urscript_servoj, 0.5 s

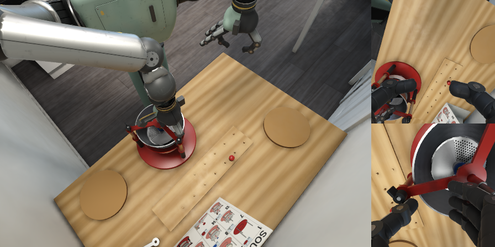R joints 128 10 -118 111 -58 28 -3, 450 -11 216, 1 0 -100, -98 -22 0, 42, tips 0 -30 145, 23 28 147, 0 29 146, -23 29 147. L joints 159 54 -121 136 -84 46 29, 344 259 353, 0 0 -100, 71 70 0, 40, tips 0 29 129, 23 -102 129, 0 -28 130, -23 -102 129. Torso joints 779. Base. Camera 766 -38 873, -42 10 -90, 37 93 -7
servoj([2.2331, 0.1677, -2.0531, 1.9317, -1.0132, 0.4820, -0.0501]) # right
rq_move(171) # right
set_thumb([0.000, -0.030, 0.145]) # right
set_index([0.023, 0.028, 0.147]) # right
set_middle([0.000, 0.029, 0.146]) # right
set_ring([-0.023, 0.029, 0.147]) # right
servoj([2.7742, 0.9378, -2.1066, 2.3767, -1.4583, 0.7948, 0.5020]) # left
rq_move(174) # left
set_thumb([0.000, 0.029, 0.129]) # left
set_index([0.023, -0.102, 0.129]) # left
set_middle([0.000, -0.028, 0.130]) # left
set_ring([-0.023, -0.102, 0.129]) # left
set_torso([0.779])
set_base([0.000, 0.000, 0.0000])

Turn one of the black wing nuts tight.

servoj([2.2461, 0.1336, -2.1377, 1.8158, -0.9608, 0.5369, -0.3427]) # right
set_index([0.023, 0.029, 0.147]) # right
set_middle([0.000, 0.029, 0.147]) # right
set_ring([-0.023, 0.029, 0.146]) # right
servoj([2.7728, 0.9333, -2.1054, 2.3735, -1.4569, 0.7962, 0.5032]) # left
set_thumb([0.000, 0.029, 0.128]) # left
set_index([0.023, -0.102, 0.130]) # left
set_middle([0.000, -0.029, 0.131]) # left
set_ring([-0.023, -0.103, 0.130]) # left
set_base([0.000, 0.000, 0.0005])
